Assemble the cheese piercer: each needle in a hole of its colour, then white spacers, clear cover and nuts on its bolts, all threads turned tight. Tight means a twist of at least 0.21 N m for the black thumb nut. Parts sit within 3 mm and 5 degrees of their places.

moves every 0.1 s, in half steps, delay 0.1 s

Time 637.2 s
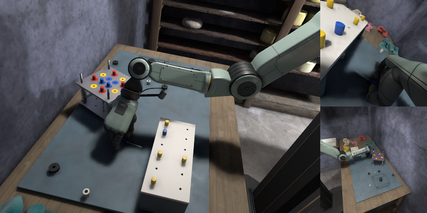C541 R485651371500600500455500411011t522534629i524576631m508553583r487549573e580591396

Rm500500505r500499504
Rt500501500r500500503
Rr500500502
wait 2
R500496500
R500484500
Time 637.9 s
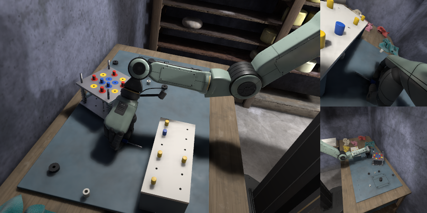C541 R485651371500600500455500411010t522536629i524577631m508552589r487548580e580591396

R500472500
R500460500
R500452500
R500456500
R500466500
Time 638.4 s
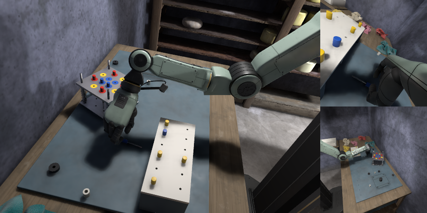C541 R485642371500600500455500411010t522536629i524577631m508552589r487548580e580591396

R500480500
hold
hold
hold
R501516502500496500500t500499500i499501500
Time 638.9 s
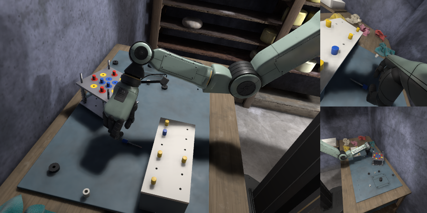C541 R485637371500600500455500411010t522536629i524577631m508552589r487548580e579591396

R501532502500492500500
R501540502500490500500
R500540503500490500500
R501538502
R500532500
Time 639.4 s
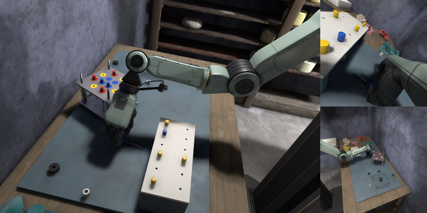C541 R485646372500600500462500408011t522535629i523578631m508552589r487548580e578590396

R500524500
R500516500
R500508500
hold
hold
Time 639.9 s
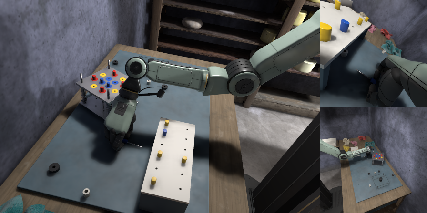C541 R485651372500600500461500408011t522535629i523578631m508552589r487548580e577589396

Rt500502500i500498500
Rt500505500i500495500
hold
Ri500495500
Ri500495500
Rt500501500i501495500
Rt500502500i501495500
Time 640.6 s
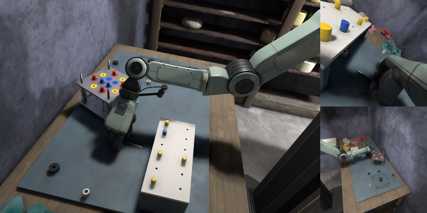C541 R485651372500600500461500408003t522540629i524572631m508552589r487548580e578590396

Rt500504500i500497500
Rt500500499i500499499
Rt501502498i501497498m500500498r500500497
R500500500m500500496r500500496
R500492500t501504498i501496498
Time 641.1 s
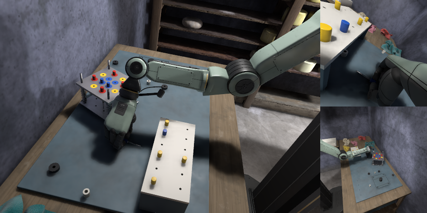C541 R485651372500600500461500408001t522540629i525568631m508553589r487548579e578590396

R500482500m500500496r500500497
R500478500m500500496r500500497
R500476500m500500496r500500497
R500472500m500500496r500501497
R499468498500502500500
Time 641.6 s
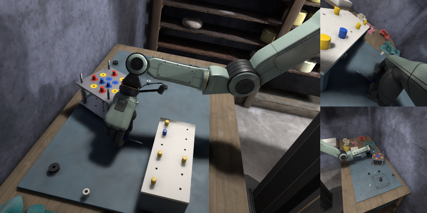C541 R485647372500600500461500408000t522541628i525568630m508553582r487548573e578590396

R499474498500506500500m500501497r500501498
R500488497499510498500
R500512497499508498500r500501498
R500532500500506500500
R500534500
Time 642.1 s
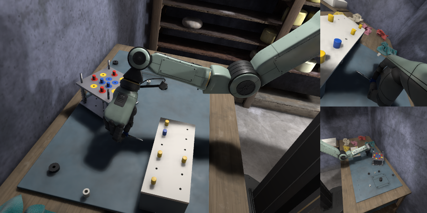C541 R485643371500600500456500410001t522541628i525568630m508554578r487550570e579591396

R500526500
R500520500
R500518500
R500512500
hold
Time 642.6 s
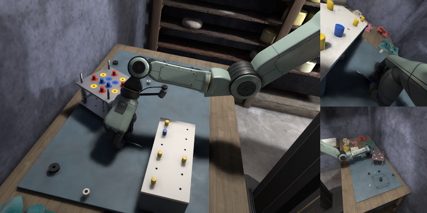C541 R485650371500600500455500411001t522541628i525568630m508554578r487550569e579591396

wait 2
Rt500502499i500498499
Rt501500500i500499500
Rt500499500i500501500
Rt500499500
Rt500499500i500501500
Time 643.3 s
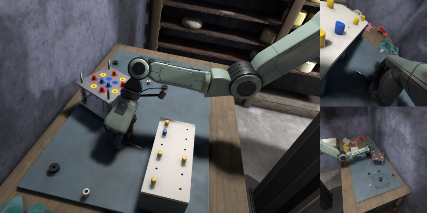C541 R485651371500600500455500411002t523540628i525568631m508554578r487550569e580591396

Rt500499500i500502500
Rt500495500i500505500m500500501r500500501
Ri499507500m500499506r500499505
Rt500497500m500499508r500499507
Rt500500501i499503500m500499508r500499507
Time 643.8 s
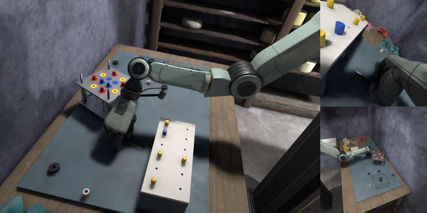C541 R485651371500600500455500411009t522536628i525574631m508553580r487550571e580591396

Rm500500505r500499505
Rm500500503r500499503
Rm500500502
Rr500500501
R500498500
hold
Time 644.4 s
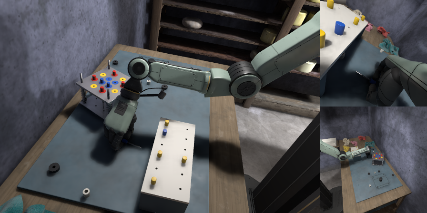C541 R485651371500600500455500411010t522535629i524577631m508552589r487548579e580591396

R500492500
R500478500
R500464500
R501454502
R501454502
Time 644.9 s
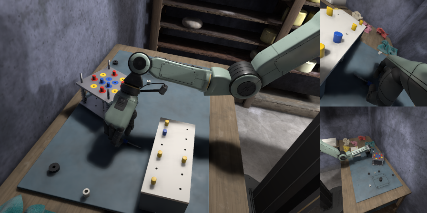C541 R485645371500600500455500411010t522535629i524577631m508552589r487548580e580591396

R500460500
R500474500
R500488500
hold
hold
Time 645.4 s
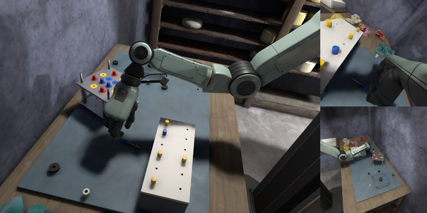C541 R485637372500600500455500411010t522535629i524577631m508552589r487548580e579591396

hold
R500516500t500499500i499501500
R500532500500498500500
R501542502
R500542503500498500500
R501538502
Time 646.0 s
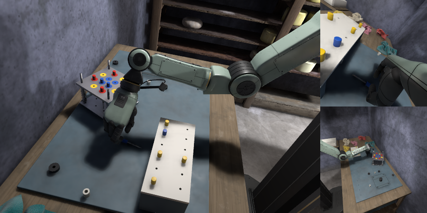C541 R485644372501600500456500410011t522535629i523578631m508552589r487548580e579591396

R500530500
R500522500
R500516500
R500508500
hold
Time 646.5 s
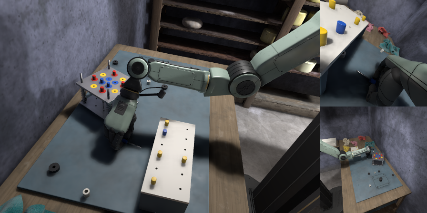C541 R485651372501600500456500410011t522535629i523578631m508552589r487548580e579591396

R500500500
hold
Rt500502500i500498500
Rt500505500i501495500
Ri501495500
Ri501495500
Ri500495500
Rt500501500i500495500
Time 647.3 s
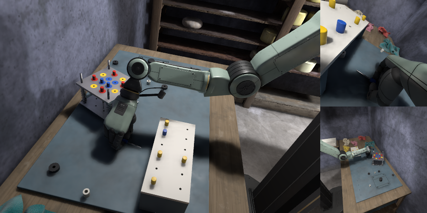C541 R485651372500600500456500410004t522539629i524572631m508552589r487548580e579591396

Rt500502500i501495500
Rt500501499i500500499
Rt500502498i500498498m500500499r500500499
Rt500503498i500497498m500500496r500500496
R500498500
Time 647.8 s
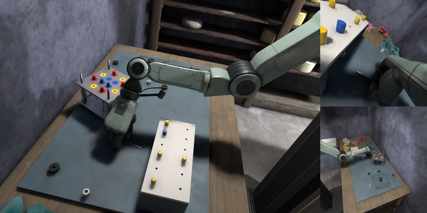C541 R485651372500600500456500410001t522540629i524569630m508552589r487548579e579591396

R500490500t501503499i501496499m500500496r500500496
R500480500m500500496r500500497
R500476500t501504499m500500496r500500497
R500474500m500500496r500501497
R500466500
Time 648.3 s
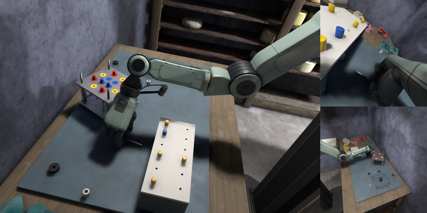C541 R485648372500600500456500410000t522541629i525567631m508552582r487548573e579591396

R500464497m500501497r500501498
R500490497500502500500
R500520497r500501498
R500532500500502500500
R500530500
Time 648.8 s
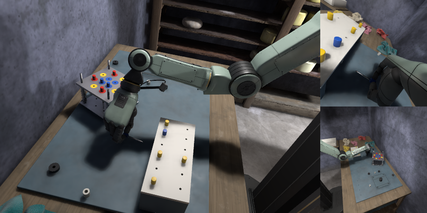C541 R485644371500600500456500410001t523541629i525568631m508553578r487550570e579591396

R500528500
R500522500
R500512500
hold
hold
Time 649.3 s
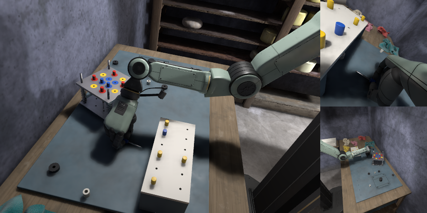C541 R485651371500600500455500411001t523541629i525568631m508553578r487551569e580591396

hold
Rt500502499i500498499
Rt501500500i500499500
Rt500499500i500501500
Rt500499500
Rt500499500i500501500
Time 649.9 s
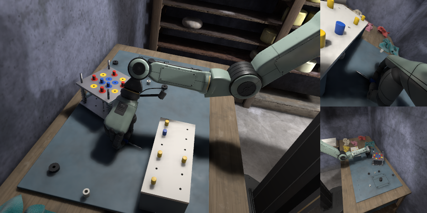C541 R485651371500600500455500411002t523540629i525569631m508553578r487551569e580591396

Rt500499500i500502500
Rt500495500i500505500m500500501r500500501
Rt500495500i499508500m500499505r500499505
Rt500497500m500500507r500499507
Rm500500507r500499507
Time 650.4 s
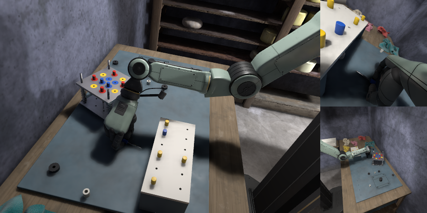C541 R485651371500600500455500411010t523535629i524576631m508553582r487550572e580591396

Rt500501500m500500506r500499505
Rr500499503
R500498500m500500502
Rm500500501r500500501
hold
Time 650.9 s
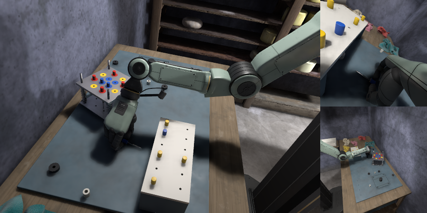C541 R485650371500600500455500411010t522536629i524577631m508553589r487548579e580591396

hold
R500492500
R500478500
R500466500
R500456500
R500454500
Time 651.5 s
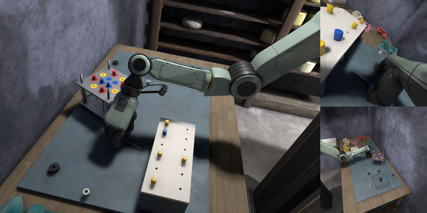C541 R485646371500600500455500411010t522536629i524577631m508553589r487548579e580591396

R500458500
R500472500
R500488500
hold
hold
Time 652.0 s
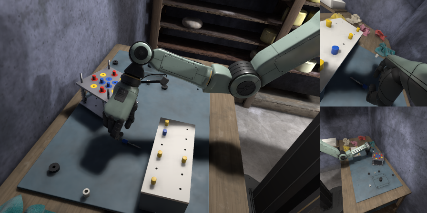C541 R485637371500600500455500411010t522536629i524577631m508553589r487548579e579591396

R500516500t500499500
R501532502
R501540502
R500540503
R500538500
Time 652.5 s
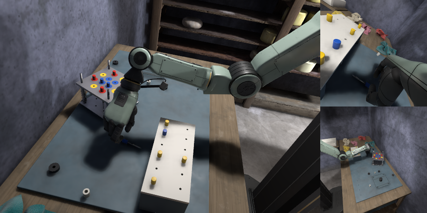C541 R485643372500600500455500411011t522535629i524577631m508553589r487548579e579591396

R500532500
R500524500
R500516500
R500508500
hold
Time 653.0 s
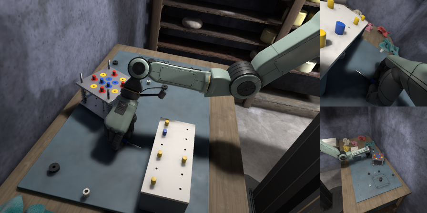C541 R485651372500600500455500411011t522535629i524577631m508553589r487548579e580591396

Ri499501500
hold
Rt500502500i500498500
Rt500505500i501495500
Ri501494500
Ri501494500
Ri501494500
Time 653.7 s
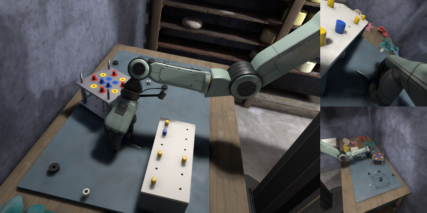C541 R485651372500600500455500411005t522539629i524573631m508553589r487548579e580591396

Rt500501500i501494500
Rt500502500i500494500
Rt500500499i500499499
Rt500502498i500498498m500500498r500500498
Rt500503497m500500496r500500496
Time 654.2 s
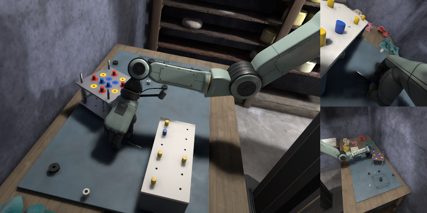C541 R485651372500600500455500411001t522539629i525567632m508553589r487548579e580591396

Rt500505498i500496498
R500490500i501496498m500500496r500500496
R500480500m500500496r500500497
R500476500m500500496r500500497
R502474499t501503499m500500496r500501497
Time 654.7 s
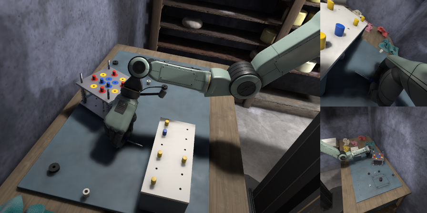C541 R485649372500600500455500411000t522541628i525567631m508553583r487549574e580591396

R500466500
R500464500m500501497r500501498
R500490500
R499520498r500501498
R499532498
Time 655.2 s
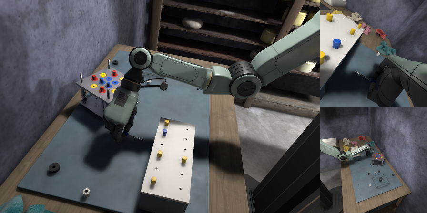C541 R485642372500600500455500411001t522540628i525567631m508554578r487550570e580591396

R499530498
R502528499
R503522500
R501512502
hold
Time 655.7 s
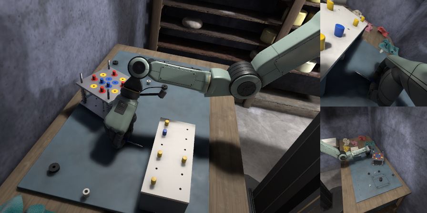C541 R485650371500600500455500411001t522540628i525567631m508554578r487551569e580591396

hold
hold
Ri500497499
Rt500501500i500499500
Rt500499500i500501500
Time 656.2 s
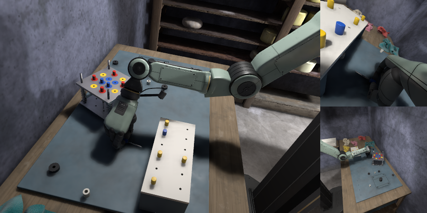C541 R485651372500600500455500411001t522540628i525567631m508554578r487551569e580591396

hold
Rt500499499i500501499
Rt500499500
Rt500497500i500503500
Rt500494501i499508500m500499504r500499504
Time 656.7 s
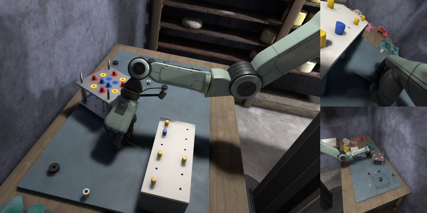C541 R485651372500600500455500411003t522539628i525569630m508554578r487551569e580591396

Rt500496500i499508500m500499507r500499506
Rt500499500m500499508r500498507
Rt500501500m500500506r500499506
Rm500500504r500499504
Rm500500503r500500503
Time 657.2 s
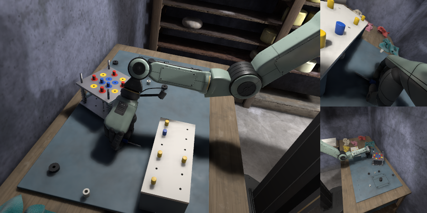C541 R485651372500600500455500411010t522535628i524577631m508552587r487548578e580591396

hold
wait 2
R500496500
R500484500
R500472500
R500460500
